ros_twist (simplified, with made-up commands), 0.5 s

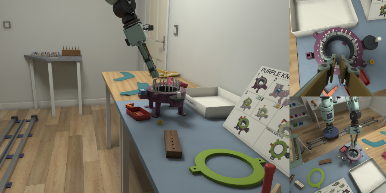R 1057 -52 954, 41 -15 -90, -35 -94 0, 12. Camera 707 -1201 1177, 25 93 -28, 97 -25 2

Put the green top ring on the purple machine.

twist: {linear: {x: -0.016, y: -0.227, z: -0.007}, angular: {x: 0.01, y: -0.04, z: 0.17}}
gripper: {position: 0.038}
